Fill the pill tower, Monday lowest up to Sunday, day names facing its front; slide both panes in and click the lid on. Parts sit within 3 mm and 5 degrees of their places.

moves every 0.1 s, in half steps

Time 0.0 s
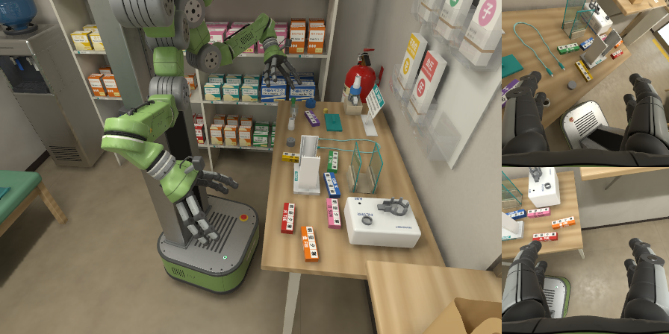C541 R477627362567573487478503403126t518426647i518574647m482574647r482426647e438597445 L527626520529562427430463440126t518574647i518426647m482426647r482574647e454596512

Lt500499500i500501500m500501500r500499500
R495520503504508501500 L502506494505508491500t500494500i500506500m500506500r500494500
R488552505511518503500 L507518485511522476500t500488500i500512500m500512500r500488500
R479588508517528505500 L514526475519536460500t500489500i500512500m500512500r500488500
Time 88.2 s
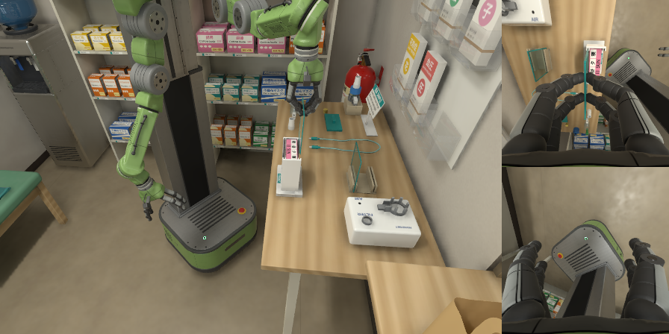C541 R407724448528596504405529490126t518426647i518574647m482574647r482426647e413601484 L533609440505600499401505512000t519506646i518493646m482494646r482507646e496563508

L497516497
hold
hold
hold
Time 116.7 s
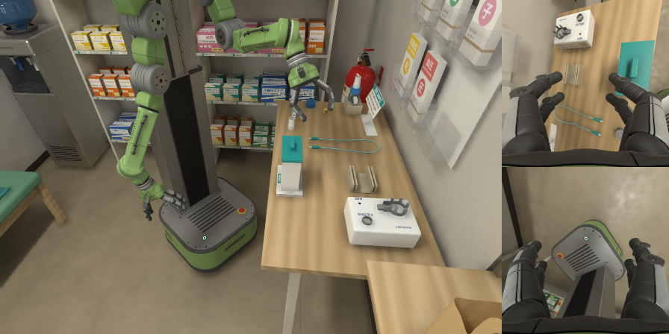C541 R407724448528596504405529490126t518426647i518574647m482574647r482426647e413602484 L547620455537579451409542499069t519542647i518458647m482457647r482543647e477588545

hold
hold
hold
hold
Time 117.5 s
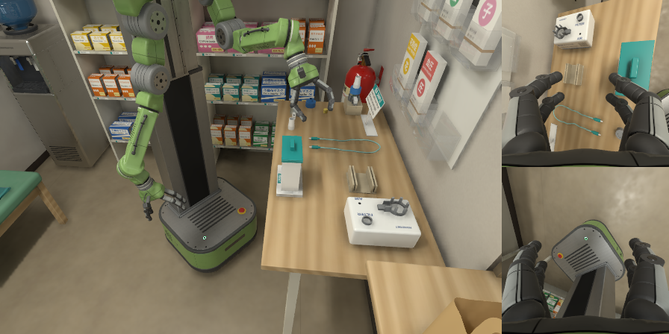C541 R407724448528596504405529490126t518426647i518574647m482574647r482426647e413602484 L547620455537579451409542499069t519542647i518458647m482457647r482543647e477588545

done
